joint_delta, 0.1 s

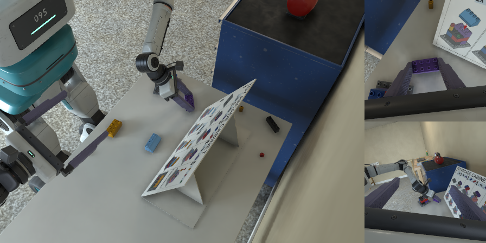R joints 32 49 -2 97 -48 81 -32, 456 -199 1127, 11 99 -7, 92 -13 -37, 128. L joints 84 34 -112 104 -135 82 118, 532 226 780, 47 33 -82, 57 -82 0, 63. Torso joints 321. Base. Camera 893 -520 1824, -26 51 -82, 86 50 4

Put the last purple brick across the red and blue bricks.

L504502503504504503498489
